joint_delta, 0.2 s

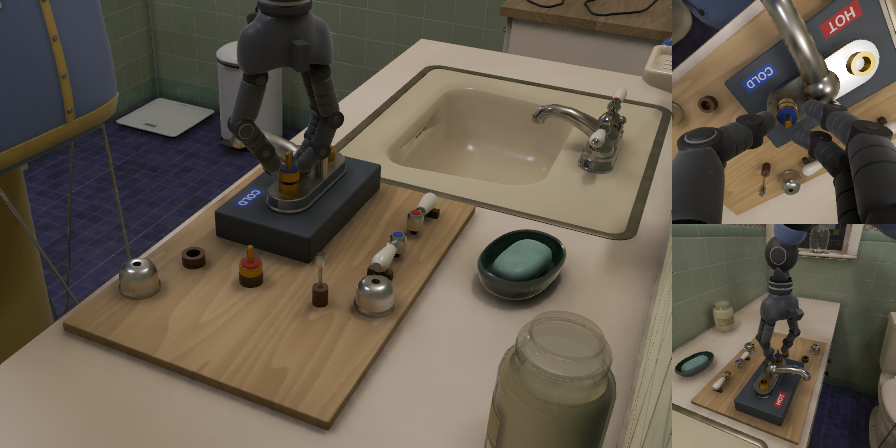R joints 119 19 -106 123 -70 20 136, 576 30 123, 0 1 -100, 54 84 1, 21, tips 0 -20 177, 15 31 183, -15 18 178. Torso joints 539. Camera 1051 -682 543, -42 74 -52, 86 51 3

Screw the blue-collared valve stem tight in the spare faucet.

R513493487499512508318502t500501500i500499499
